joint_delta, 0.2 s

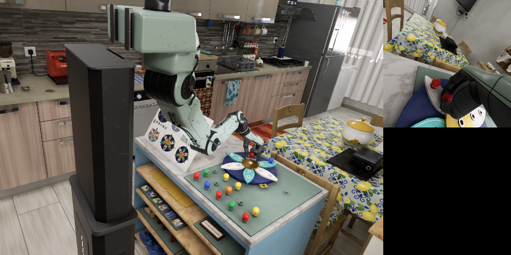R joints -25 38 57 -32 -71 56, 772 216 59, 4 -3 -100, 89 -45 5, 12, tips 19 40 148, 31 71 150, 8 72 150, -14 51 67. Torso joints 737. Base. Camera -307 -632 812, 55 72 -43, 82 -56 11

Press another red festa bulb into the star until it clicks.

R501508462495525515488t500515496i499493498m499492496r500499501
